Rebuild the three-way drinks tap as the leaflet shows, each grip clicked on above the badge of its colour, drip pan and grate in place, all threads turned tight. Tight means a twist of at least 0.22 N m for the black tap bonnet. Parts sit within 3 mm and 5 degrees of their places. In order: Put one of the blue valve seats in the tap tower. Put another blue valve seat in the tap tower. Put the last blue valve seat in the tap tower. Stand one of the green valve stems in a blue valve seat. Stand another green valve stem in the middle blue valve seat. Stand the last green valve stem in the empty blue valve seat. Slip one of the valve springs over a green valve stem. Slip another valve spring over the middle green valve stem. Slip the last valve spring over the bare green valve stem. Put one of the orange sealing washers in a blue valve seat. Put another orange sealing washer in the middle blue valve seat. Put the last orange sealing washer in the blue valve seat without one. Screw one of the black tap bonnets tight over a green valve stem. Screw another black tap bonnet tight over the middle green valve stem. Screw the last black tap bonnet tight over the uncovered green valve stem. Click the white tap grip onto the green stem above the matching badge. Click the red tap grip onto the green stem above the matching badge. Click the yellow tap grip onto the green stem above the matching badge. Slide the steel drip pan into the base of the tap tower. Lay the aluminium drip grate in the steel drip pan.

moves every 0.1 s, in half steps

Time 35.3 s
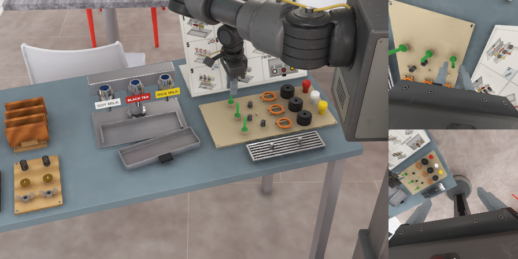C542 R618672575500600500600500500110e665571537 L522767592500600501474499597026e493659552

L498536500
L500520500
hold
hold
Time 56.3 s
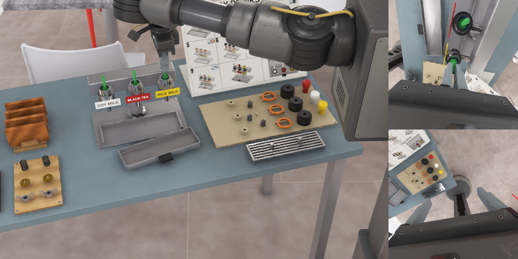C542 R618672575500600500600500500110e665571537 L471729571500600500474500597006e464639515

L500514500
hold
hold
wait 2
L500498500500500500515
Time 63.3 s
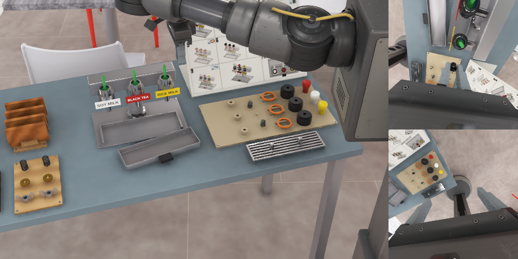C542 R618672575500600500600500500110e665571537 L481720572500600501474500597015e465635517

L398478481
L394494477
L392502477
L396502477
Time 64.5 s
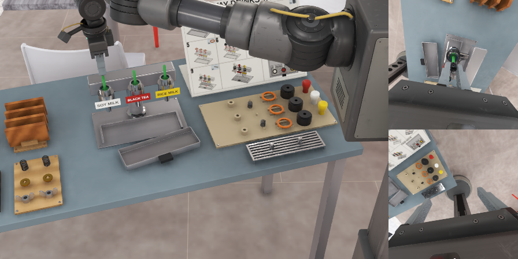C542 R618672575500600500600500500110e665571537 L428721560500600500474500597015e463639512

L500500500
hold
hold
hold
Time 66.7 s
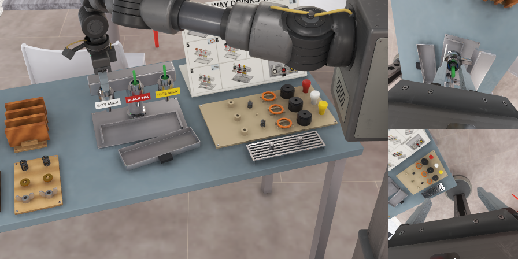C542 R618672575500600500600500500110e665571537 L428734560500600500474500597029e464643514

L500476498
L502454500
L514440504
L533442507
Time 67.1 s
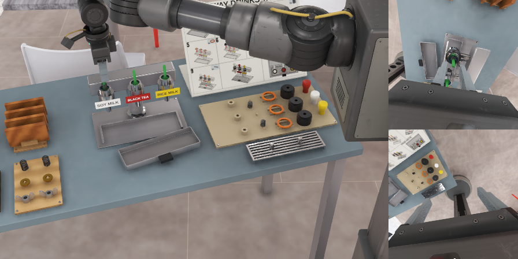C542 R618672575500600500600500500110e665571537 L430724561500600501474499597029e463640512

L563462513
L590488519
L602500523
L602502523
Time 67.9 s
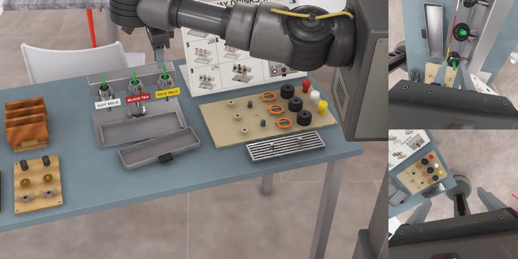C542 R618672575500600500600500500110e665571537 L471722570499600501474499597029e462638511

L604510525500498498500
L602520525498494498500
L596538524498486498500
L589554525500482498500
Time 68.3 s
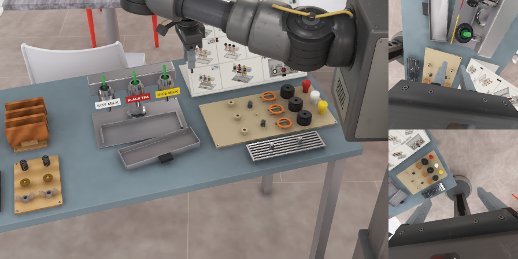C542 R618672575500600500600500500110e665571537 L492728575499600500467500594029e467638522

L581562526500480498500
L581564526500478498503e539522564
L580564523500476498500
L581564524500476498500
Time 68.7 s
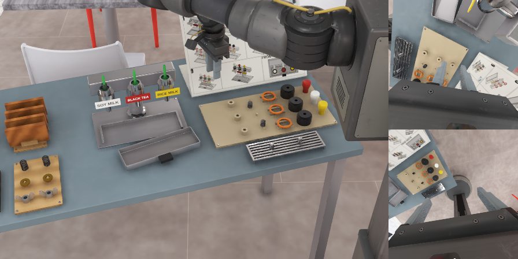C542 R618672575500600500600500500110e665571537 L509742580500600500452500588032e476643536

L579564525500478500500
L579564525502478500500
L579564525502478500500
L579564525502478498500
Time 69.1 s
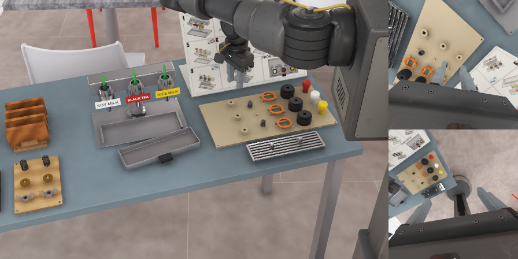C542 R618672575500600500600500500110e665571537 L527756586500600500438500578032e488653548

L572564522500480498500
L560564519500484500500e559544537
L539556512500490500500e545538525
L516542504e523530509
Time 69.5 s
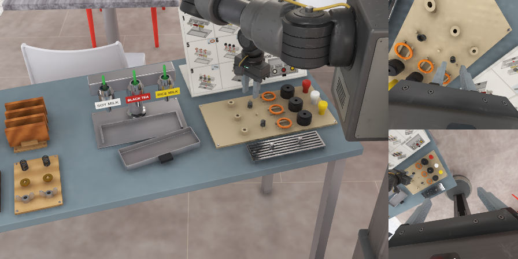C542 R618672575500600500600500500110e665571537 L537769590500600499430500571032e500663556

L502524498502498500500e506514501
hold
hold
hold
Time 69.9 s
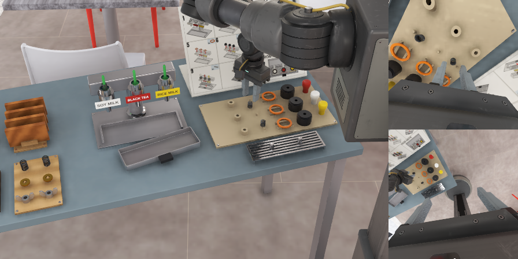C542 R618672575500600500600500500110e665571536 L537771589500600500429500571032e501665556

L502516502
L502532502
L500536500
L498530500
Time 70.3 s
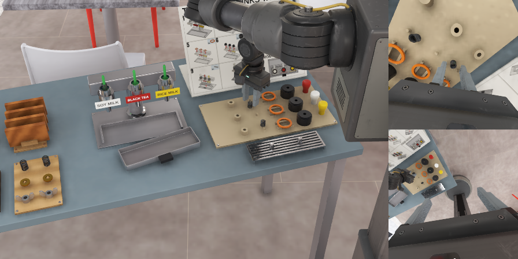C542 R618672575500600500600500500110e665571536 L537777590500600500429500571032e503668556

L500518498
hold
L500500500
L500500500500500500479
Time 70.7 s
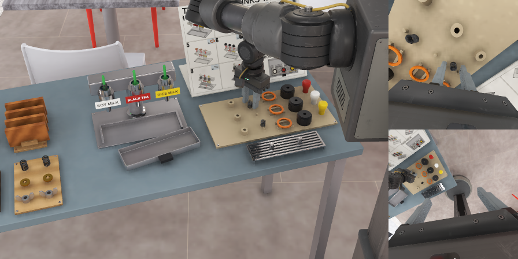C542 R618672575500600500600500500110e665571536 L537778590500600500429500571032e503670556

hold
hold
hold
hold
hold
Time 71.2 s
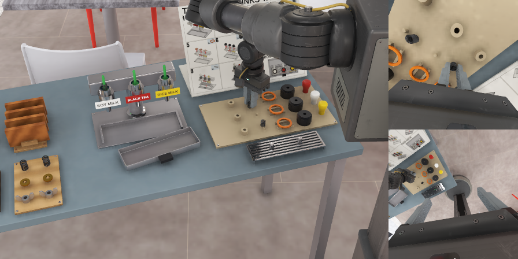C542 R618672575500600500600500500110e665571536 L537778590500600500429500571016e503670556

L498478500500500500493
L492454497500502500504
L475436492500506500500
L453430487500510500500
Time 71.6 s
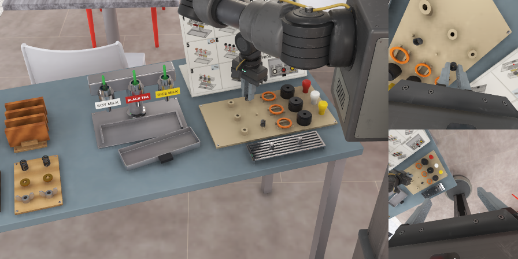C542 R618672575500600500600500500110e665571536 L534768589500600501432499573016e499665555

L438426483500512500500e440440467
L430430480498512500500e443442464
L428432480498514500500
L428432480498514500500
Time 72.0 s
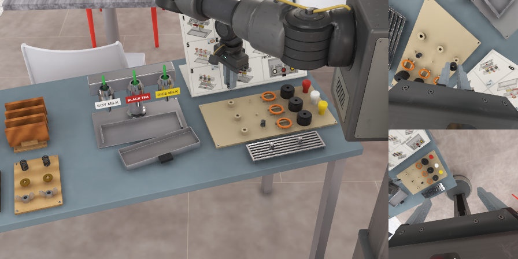C542 R618672575500600500600500500110e665571537 L518753584500600501439500580016e486652546

L430432480500514500500
L430430482500514500500
L428430480500514500500
L428430482498514502500
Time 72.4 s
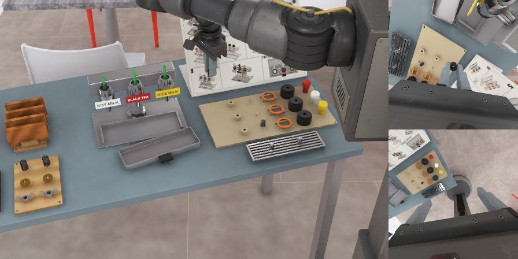C542 R618672575500600500600500500110e665571537 L503738580501600501448500585016e475644534

L428430482498514502500
L430432482500514500500e469464447
L426436479500514500500e473466448
L420442479500514502500e478466453
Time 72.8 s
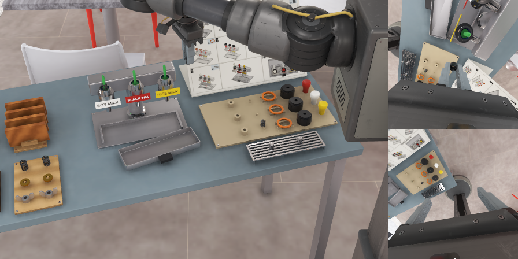C542 R618672575500600500600500500110e665571537 L487723576501600501458500591016e468636522

L415458476500512502500e480480455
L411476475500512502500e482496459
L403490474500514500500e483504461
L400498476500514500500
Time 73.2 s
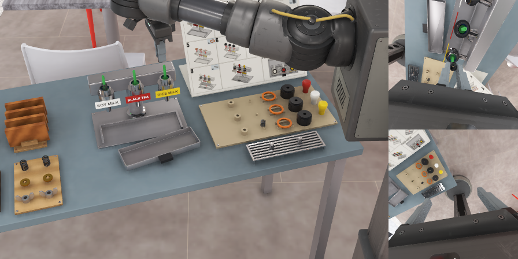C542 R618672575500600500600500500110e665571537 L467718570501600501467500594016e464634513

L406500477500512502500
L414502478500510502500
L440510483500508502500
L465516491
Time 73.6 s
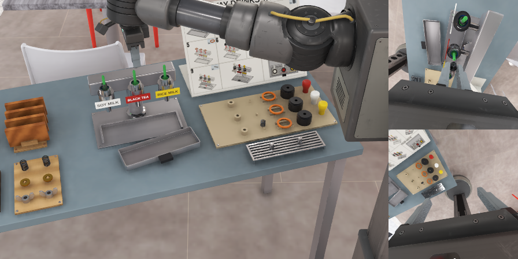C542 R618672575500600500600500500110e665571537 L451720566501600500474500597016e462636509

L484512498500502502500
hold
L502500500
hold
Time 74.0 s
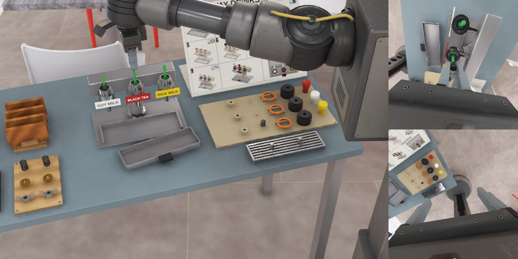C542 R618672575500600500600500500110e665571537 L450721566500600500474500597016e462636509

hold
L500506500
L500514500
L502524500
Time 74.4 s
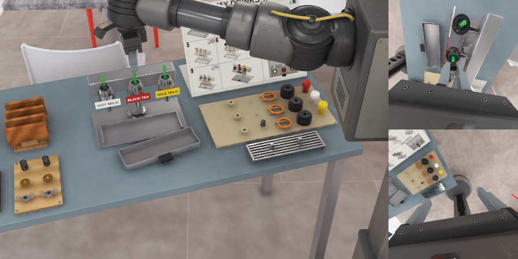C542 R618672575500600500600500500110e665571537 L450723566500600500474500597016e462637509

L502532500
L500536500
L500536500
L500534500
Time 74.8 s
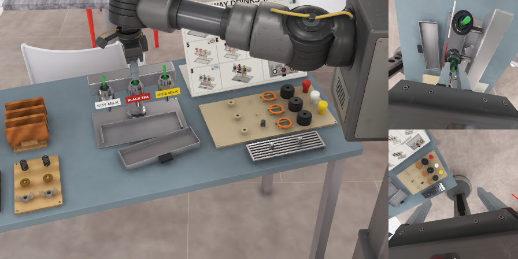C542 R618672575500600500600500500110e665571537 L450731566500600500474500597016e462640510

L500528500
L500516500
hold
hold
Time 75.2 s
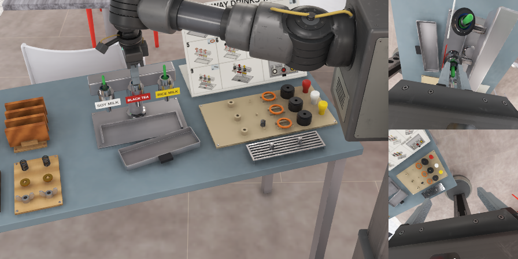C542 R618672575500600500600500500110e665571537 L450734566500600500474500597016e462641511

L502498498
hold
L500500500500500500513
hold
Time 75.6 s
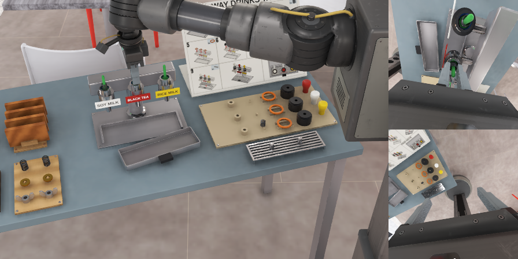C542 R618672575500600500600500500110e665571537 L450734566500600500474500597021e462641511

hold
hold
L502494500
L502474500
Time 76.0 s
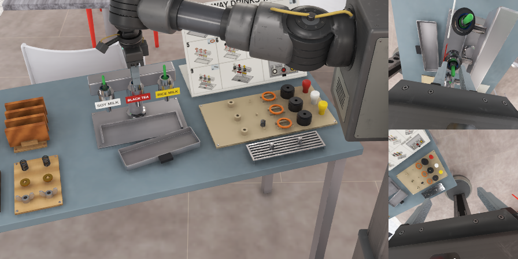C542 R618672575500600500600500500110e665571537 L450733566500600500474500597029e462641511

L504452501
L518442503e499476492
L538444505e499472492
L567464512
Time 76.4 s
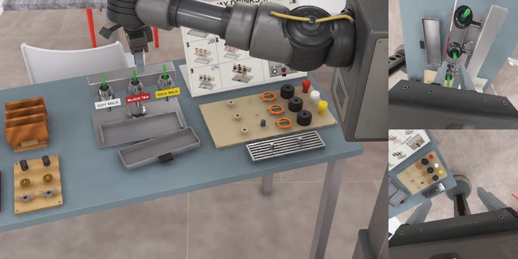C542 R618672575500600500600500500110e665571537 L455722567500600501474499597029e462637509

L594488517
L606502519
L610506520500502500500
L607514515500508500500
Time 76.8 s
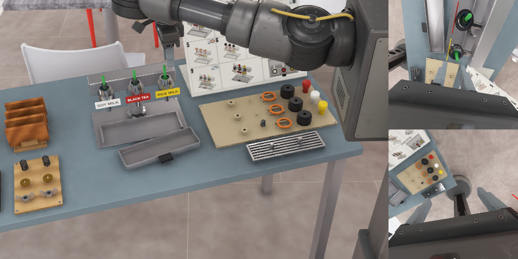C542 R618672575500600500600500500110e665571537 L478722571499600501476499597029e464635514

L606524511500516498500
L595536501500526498500e522500544
L585548496500534498500
L578552493500536498500
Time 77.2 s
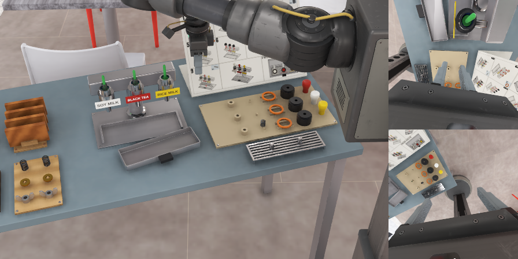C542 R618672575500600500600500500110e665572536 L498731571500600501496499600029e468636523

L576554491498538500503
L574552492500538500500
L576552493500538498500
L576550493500536498500
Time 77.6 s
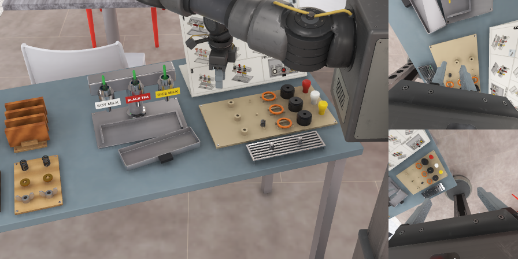C542 R618672575500600500600500500110e665572536 L514742570500600500524500597032e474641534

L576552493500538500500
L576552491500538500500e547526555
L576552491500538500500
L576552493502538500500
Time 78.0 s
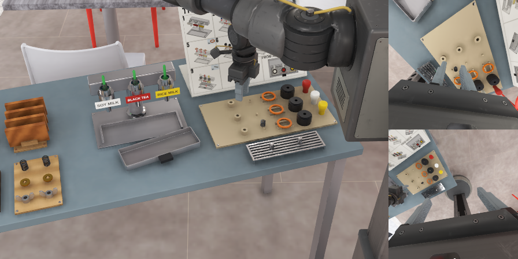C542 R618672575500600500600500500110e665571537 L531754568500600500551500586032e485647546

L576554493500536498500
L570556492500534498500
L562558493500530500500
L539554493500520500500
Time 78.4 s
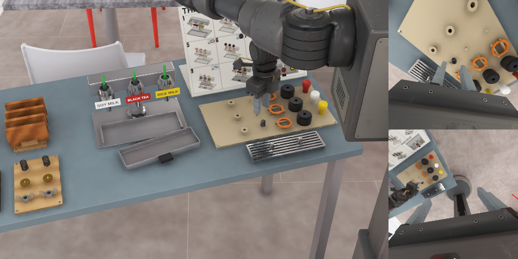C542 R618672575500600500600500500110e665571537 L545766567500600500570500572032e497657555

L519544497e523526511
L504526499502502500500e508514503
Le502504500
hold
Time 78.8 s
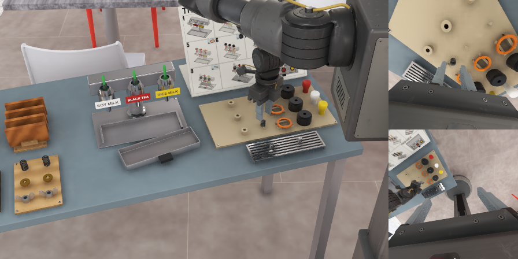C542 R618672575500600500600500500110e665571537 L546771566500600501571500570032e500661557

hold
L500516500
L502532500e501532494
L500536500e498542488
